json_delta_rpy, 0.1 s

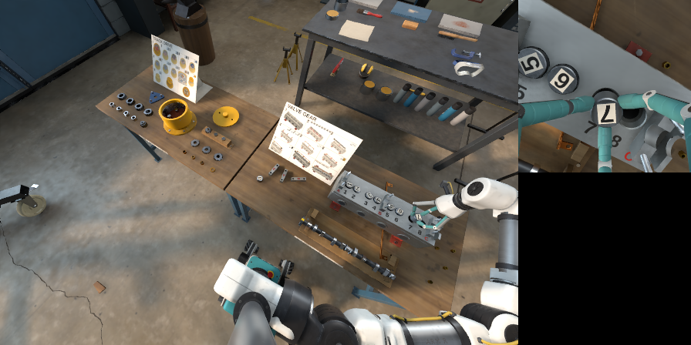R 582 -492 173, 0 0 -100, -10 -99 0, 28, tips 0 -18 198, 18 12 199, -18 11 199. Base. Camera 92 18 1013, 39 21 -90, 46 -89 -1

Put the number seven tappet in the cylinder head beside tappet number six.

{"arm": {"position": {"x": 0.0, "y": -0.1, "z": -2.2}, "grip": 0.07}}
